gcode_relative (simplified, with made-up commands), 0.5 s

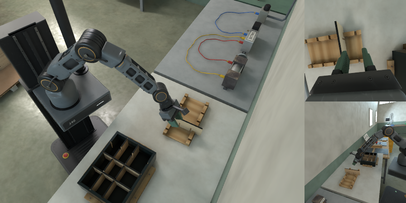R 551 315 988, 48 16 -86, 33 -94 1, 36. Base. Camera 886 -161 1933, -43 40 -81, 68 73 0

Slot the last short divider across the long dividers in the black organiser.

G91 G1 X14.2 Y58.2 Z-17.4 A-0.4 B0.4 C-0.6 S36.1
